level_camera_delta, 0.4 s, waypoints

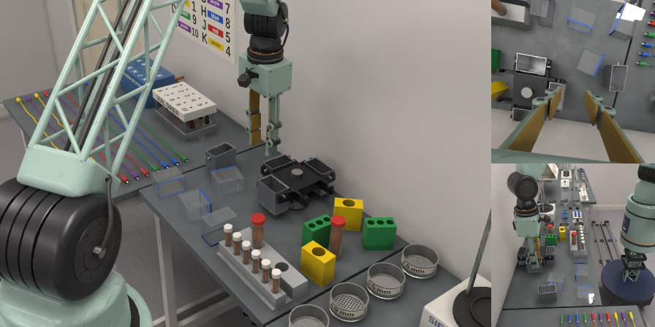R 51 776 1314, 0 100 1, -60 0 80, 57. Camera 913, 0 54 84, 100 -1 0

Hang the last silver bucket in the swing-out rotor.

R393517563499492500501
